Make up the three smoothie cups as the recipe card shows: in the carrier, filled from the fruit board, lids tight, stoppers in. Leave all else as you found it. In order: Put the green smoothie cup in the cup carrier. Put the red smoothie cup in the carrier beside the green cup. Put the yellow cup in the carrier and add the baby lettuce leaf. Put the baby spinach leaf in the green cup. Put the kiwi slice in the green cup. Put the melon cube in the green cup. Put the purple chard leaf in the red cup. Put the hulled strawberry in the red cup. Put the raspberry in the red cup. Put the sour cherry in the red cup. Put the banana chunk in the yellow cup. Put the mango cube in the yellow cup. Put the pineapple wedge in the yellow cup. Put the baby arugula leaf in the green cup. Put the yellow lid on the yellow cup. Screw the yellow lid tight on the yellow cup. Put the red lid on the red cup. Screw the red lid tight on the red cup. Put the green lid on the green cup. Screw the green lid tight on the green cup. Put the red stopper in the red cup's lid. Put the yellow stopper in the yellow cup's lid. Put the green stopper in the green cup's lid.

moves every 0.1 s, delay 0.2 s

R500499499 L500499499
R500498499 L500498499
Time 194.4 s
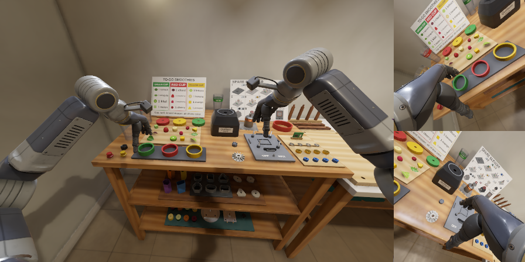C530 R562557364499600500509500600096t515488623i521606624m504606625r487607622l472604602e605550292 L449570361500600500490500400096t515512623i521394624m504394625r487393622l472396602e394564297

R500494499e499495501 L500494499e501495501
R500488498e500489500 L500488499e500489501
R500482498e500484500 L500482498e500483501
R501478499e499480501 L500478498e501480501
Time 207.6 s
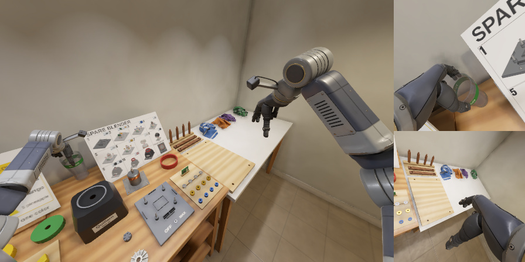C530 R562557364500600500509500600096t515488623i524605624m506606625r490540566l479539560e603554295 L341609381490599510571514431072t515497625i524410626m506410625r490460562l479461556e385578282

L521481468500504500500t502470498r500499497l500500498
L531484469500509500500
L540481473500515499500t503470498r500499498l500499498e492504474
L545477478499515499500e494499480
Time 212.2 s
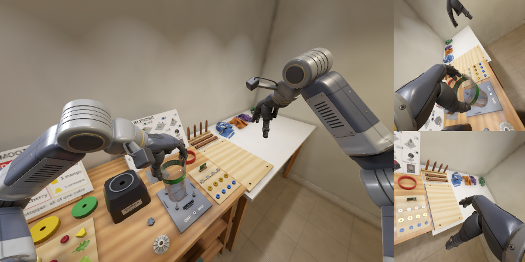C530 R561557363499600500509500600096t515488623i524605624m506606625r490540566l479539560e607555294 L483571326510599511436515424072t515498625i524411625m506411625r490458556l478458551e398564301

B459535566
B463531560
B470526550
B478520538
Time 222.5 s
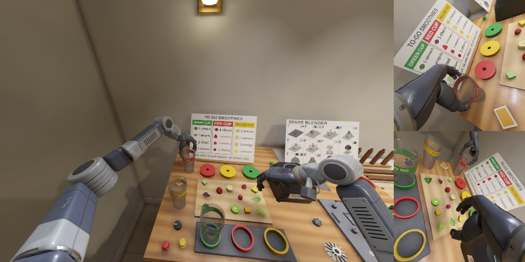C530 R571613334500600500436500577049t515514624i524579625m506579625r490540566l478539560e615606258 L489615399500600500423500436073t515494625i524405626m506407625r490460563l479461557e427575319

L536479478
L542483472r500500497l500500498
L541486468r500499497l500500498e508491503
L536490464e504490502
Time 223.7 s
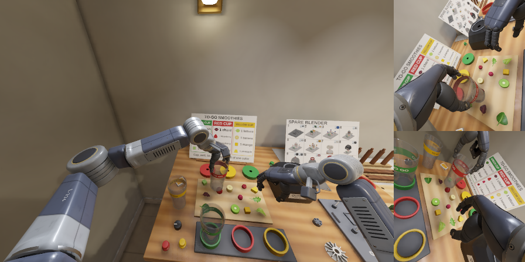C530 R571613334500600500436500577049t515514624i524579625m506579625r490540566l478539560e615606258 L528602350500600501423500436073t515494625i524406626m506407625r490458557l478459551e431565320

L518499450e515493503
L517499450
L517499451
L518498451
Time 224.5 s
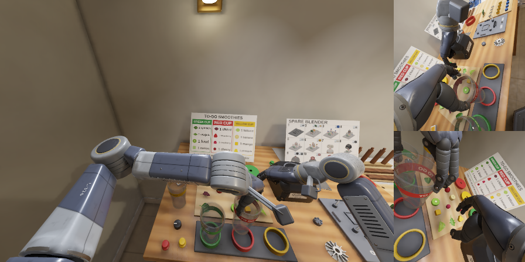C530 R571613334500600500436500577049t515514624i524579625m506579625r490540566l478539560e614606259 L543603311500600501423500436073t515494625i524406626m506407625r490458556l478458551e448560323

hold
hold
L499499499
L499501499
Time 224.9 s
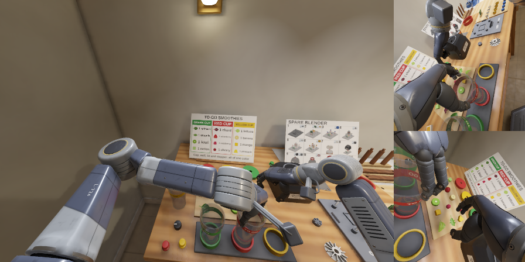C530 R571613334500600500436500577049t515514624i524579625m506579625r490540566l478539560e614606258 L543605310500600500423500436073t515494625i524406626m506407625r490458556l478458551e450561323

L498511498
L498521498
L498520499
L498513499
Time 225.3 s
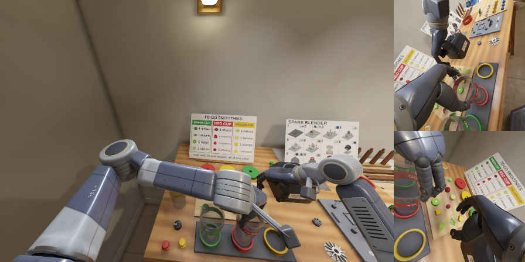C530 R571613334500600500436500577049t515514624i524579625m506579625r490540566l478539560e614606258 L543611310500600500423500436073t515494625i524406626m506407625r490458556l478458551e449564323

L499506499
L499501499
hold
Lt503472497i499512501r500499500
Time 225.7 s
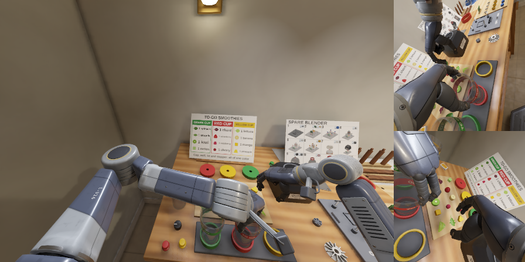C530 R571613334500600500436500577049t515514624i524579625m506579625r490540566l478539560e614606258 L543613310500600500423500436073t515494625i524407626m506407625r490458556l478458551e449566323

Lt502478498i499509500m500511499
Lt501493500i500503500m500504500r500499500
L499500499t500501500i500499500m500499500r500501500
L499499499t500502500i500498501m500498500r500501500
L499497499t500503500i500497501m500497500e500496500
L499486499t500503500i500496500m500496500e500490499
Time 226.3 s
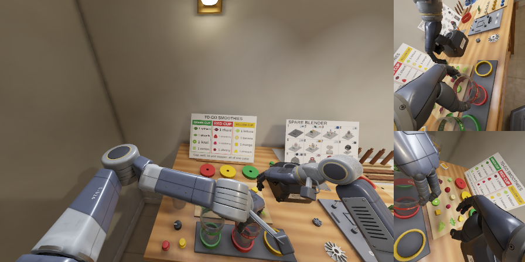C530 R571613334500600500436500577049t515514624i524579625m506579625r490540566l478539560e614606258 L543613310500600500423500436076t515496625i524405626m506406625r490458556l478458551e449566323

R498500499500501500500 L496474500500501500500t500515498i500493498m500489500r500501504l500501503e498486499
R498506499500510500500 L486468506500502500500t500513498i500493498e483486499
R498512499500520500500 L474469514500503500500r500501507l501502506e469489497
R498514499500524500500 L462482520500504500500r500501505l501501503e456499494
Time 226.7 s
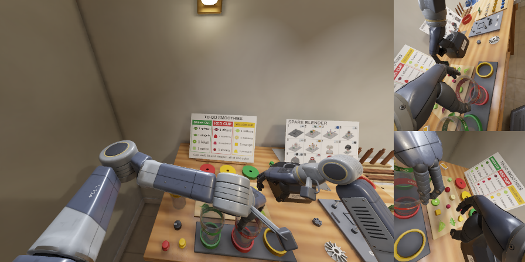C530 R571613334500600500438500579049t515514624i524579625m506579625r490540566l478539560e614607257 L542605310500600500422500437092t515506624i524399626m506398626r490459558l478459552e446560323

R497514499500525500500 L455497524500504500500i500499500r500501504e448510490
R498515500501525499500 L453504526500503500500t500501500r500500502l500500502e446516486
R499516500500524499500 L454505525500503500500r500500502e449516482
R499515499500524500500 L455505525500503500500r500500502e453516478
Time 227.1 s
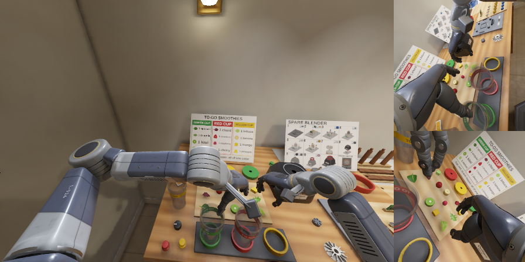C530 R571622334500600500476500597049t515514624i524579625m506579625r490540566l478539560e610614253 L523601322500600500419500442096t515512623i524395625m506394625r490460564l479461556e424564319

R498515499500525500500 L455505525500503500500l500500502e456516475
R499514499500525500500 L454504525500503500500
R499515499500524500500 L454505525500503500500
R499515500501524499500 L454505525500504501500
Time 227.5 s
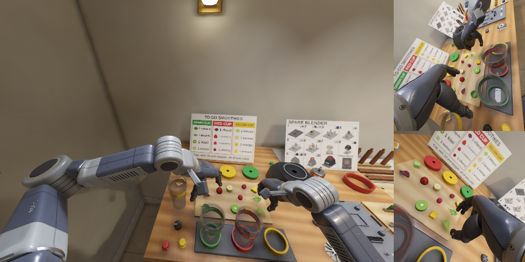C530 R571628334499600500509500600049t515514624i524579625m506579625r490540566l478539560e605619253 L505603332500600500416500445096t515512623i524396625m506394625r490460566l478461559e405571308

R499514500501522499500 L456504525500504501500
R500508499500514500500 L463504521e483508482
R500502499 L473503515500502500500
L486501507
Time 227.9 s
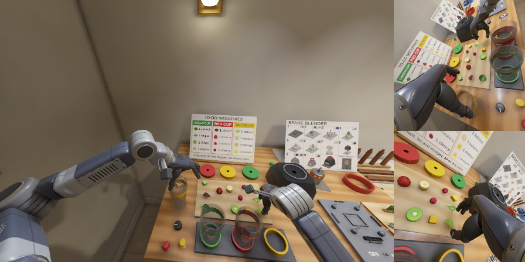C530 R571634334499600500542500591049t515514624i524579625m506579625r490540566l478539560e600623255 L484605344500600500414500449096t515512623i524396625m506394625r490460566l478461559e395577297

R501499499
L500499499
hold
hold
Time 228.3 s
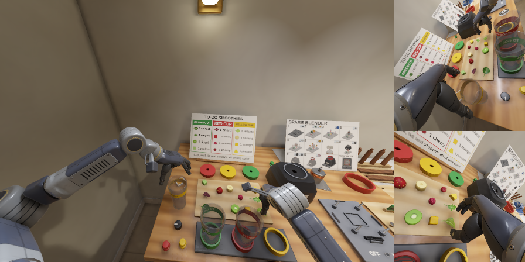C530 R571634334500600500543500590049t515514624i524579625m506579625r490540566l478539560e600623256 L480605346500600500413500451096t515512623i524396625m506394625r490460566l478461559e394577296

hold
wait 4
R501510500
R502521500e496507487
R502523499e495507486
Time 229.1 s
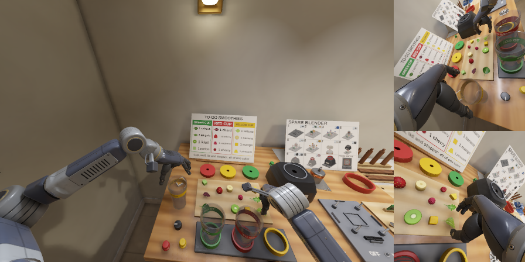C530 R571634334500600500543500590049t515514624i524579625m506579625r490540566l478539560e599624255 L480605346500600500413500451096t515512623i524396625m506394625r490460566l478461559e394577296

R502518499e494506488
R500513499
R500509499
hold
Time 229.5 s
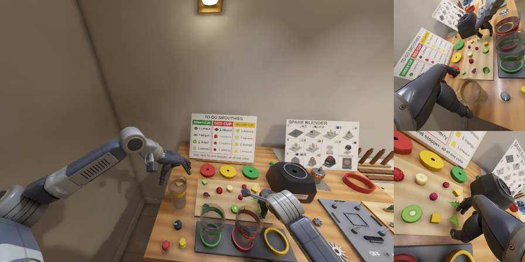C530 R571644335500600500543500590049t515514624i524579625m506579625r490540566l478539560e597627249 L480605346500600500413500451096t515512623i524396625m506394625r490460566l478461559e394577296

hold
R500500499
hold
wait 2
R500500499
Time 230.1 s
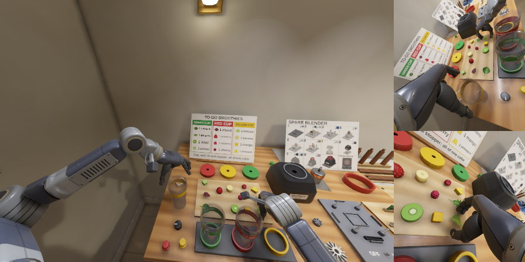C530 R571646335500600500543500590049t515514624i524579625m506579625r490540566l478539560e596627248 L480605346500600500413500451096t515512623i524396625m506394625r490460566l478461559e394577296

R500501499
hold
R500501499
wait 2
Rt500500501
hold
R500500499t500501501
R500500499
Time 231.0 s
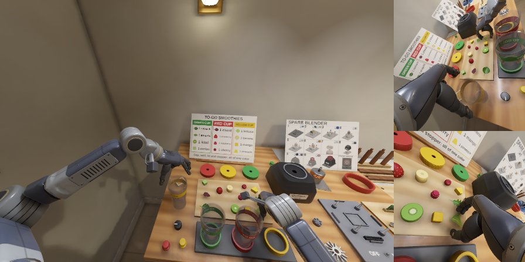C530 R572646335500600500543500590049t515515624i524579625m506579625r490540566l478539560e596628248 L480605346500600500413500451096t515512623i524396625m506394625r490460566l478461559e394577296

Rt500508500i500492500m500492500
R500500499t500512499i500488500m500489500
Rt500513499i500488500m500489500
Rt500512499i500488500m500489500
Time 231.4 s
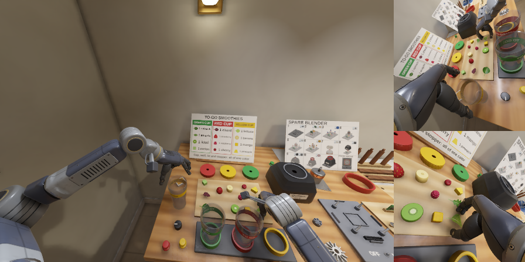C530 R571646335499600500543500590038t515519625i524572625m506573625r490540566l478539560e596627249 L480605346500600500413500451096t515512623i524396625m506394625r490460566l478461559e394577296

Rt500510500i500490500m500489500
Rt500509500i500495500m500496500
Rt500499500i499500500m500500499
Rt500500499m500499499r500500498l501500498
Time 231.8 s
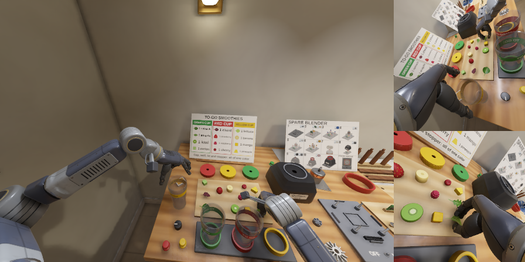C530 R571646335500600500543500590018t515529625i524561626m506564626r490540566l478539560e596627248 L480605346500600500413500451096t515512623i524396625m506394625r490460566l478461559e394577296

Ri499500500
Rr500500497l501500497
Rr500501498
R500499499m500499499r500501498
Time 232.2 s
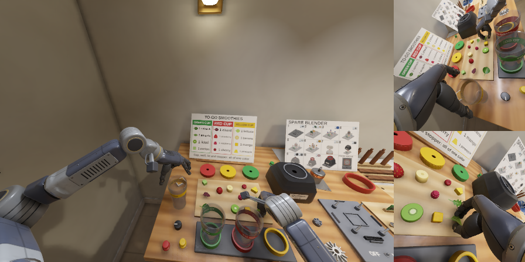C530 R571646335500600500543500590019t515528624i523562626m506564626r490540564l479539557e596627248 L480605346500600500413500451096t515512623i524396625m506394625r490460566l478461559e394577296

R500498499
hold
R500497499
R500497499
R500497499t500503499i500498499m500498500
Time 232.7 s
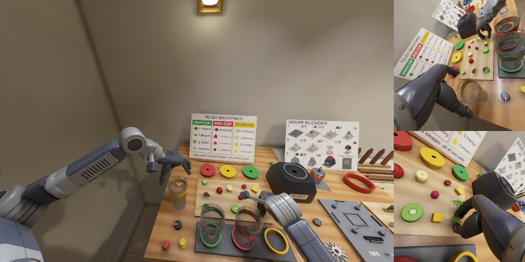C530 R571645335500600500543500590020t515528624i523562626m506564625r490541563l479539557e596627249 L480605346500600500413500451096t515512623i524396625m506394625r490460566l478461559e394577296

R501496499t500502500
R500495499
R500494499
R500490499t500502499m500498499
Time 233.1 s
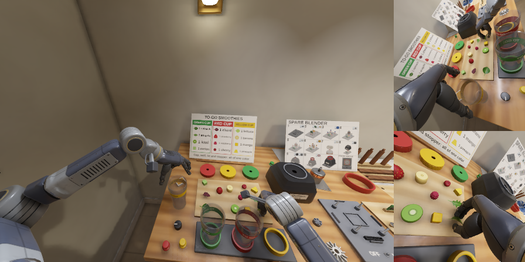C530 R572644335500600500543500590018t515529624i523561625m506563625r490541563l479539557e597627250 L480605346500600500413500451096t515512623i524396625m506394625r490460566l478461559e394577296

R500485499i500499500
R506483497500496500500
R517482493500490500500t500502500e515491491
R527480489500484500500e519488481
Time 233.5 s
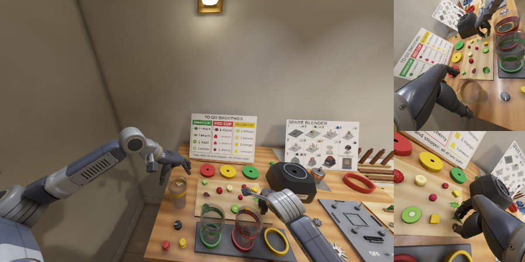C530 R573638334500600500540500591017t515529624i524560625m506562625r490541563l479539557e599625252 L480605346500600500413500451096t515512623i524396625m506394625r490460566l478461559e394577296

R535477486500479500500
R538475485500477500500
R538474486499477500500
R537474486499477500500
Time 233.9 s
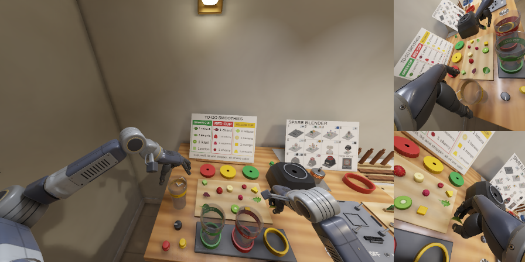C530 R585630330500600500517500599017t515529624i524560625m506562625r490541563l479539557e607619242 L480605346500600500413500451096t515512623i524396625m506394625r490460566l478461559e394577296

R537475486500477500500
R537475486500476500500
R537474485500476501500
R534475486500478501500e517474499
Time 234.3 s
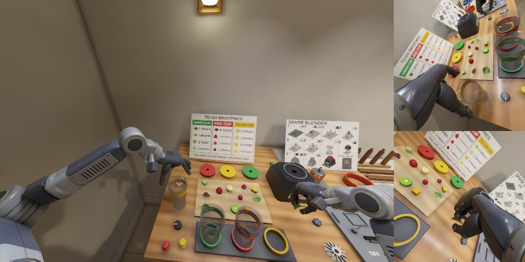C530 R604617324500600500477500597017t515529624i524560625m506562625r490541563l479539557e615610236 L480605346500600500413500451096t515512623i524396625m506394625r490460566l478461559e394577296

R529479489500482500500e515476501
R519485492500487500500
R507493496
hold
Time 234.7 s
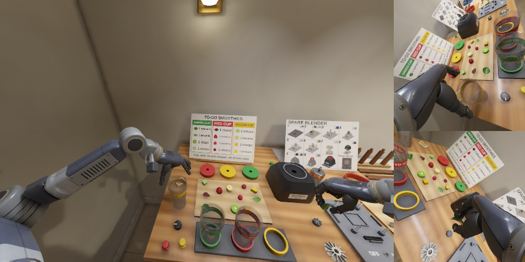C530 R616608319499600500451500587017t515529624i524560625m506562625r490541563l479539557e621601236 L480605346500600500413500451096t515512623i524396625m506394625r490460566l478461559e394577296

hold
R499500499
hold
R499501499
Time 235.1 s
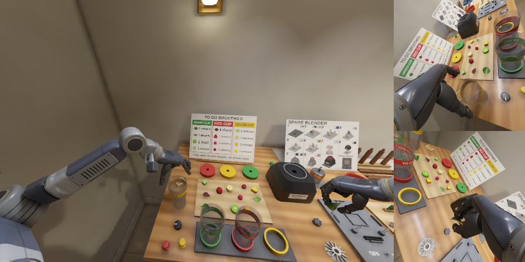C530 R617607319499600500450500587017t515529624i524560625m506562625r490541563l479539557e621600236 L480605346500600500413500451096t515512623i524396625m506394625r490460566l478461559e394577296

R499501499
R499500499500500499500
hold
hold
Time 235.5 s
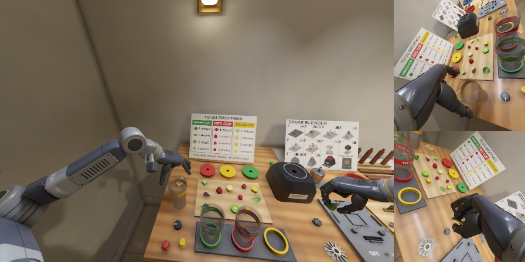C530 R617608319500600500450500587017t515529624i524560625m506562625r490541563l479539557e621600236 L480605346500600500413500451096t515512623i524396625m506394625r490460566l478461559e394577296

hold
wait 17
L500515499
L501529499t500490502i500504501m500504500
L500529498t500483502i500512501m500511500e500515495
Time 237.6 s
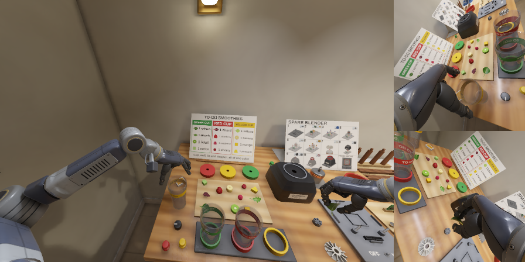C530 R617608319500600500450500587017t515529624i524560625m506562625r490541563l479539557e621600236 L480608347500600500413500451096t515512623i524396625m506394625r490460566l478461559e394579296

L499521498t500484501i500511500m500512500e500509496
L499511499t500489500m500511500
L500503499t500501500i500494499
Lt500492501i500501501m500503500r500500499l501500499
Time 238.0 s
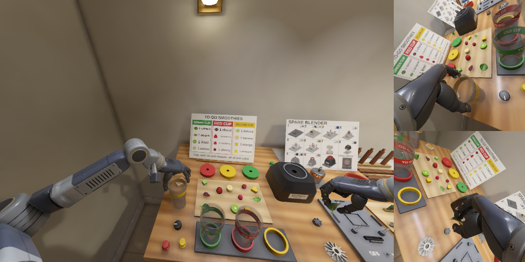C530 R617608319500600500450500587017t515529624i524560625m506562625r490541563l479539557e621600236 L481617346500600499413500451076t515497625i524407626m506405625r490460566l478461559e394584294

L500498499t501479500i499507502m500507500r500500497l501500497
L499488499t501469497i499515501m500511499
L502475499t501473497i499512501m500513499r500500497
L513467499t501472496i499513500m500515498r500500497l500500498
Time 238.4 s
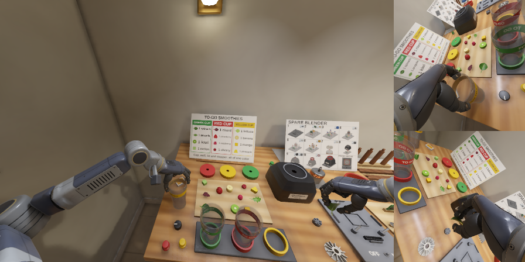C530 R617608319500600500450500587017t515529624i524560625m506562625r490541563l479539557e621600236 L481617346500600499413500450073t515494625i524406626m506407626r490460564l479461557e394583294

L526466498r500500497l501499498e516474524
L540477498r500500497l501499498e524476529
L548490499t501472497r500500497l500499498
L551497498
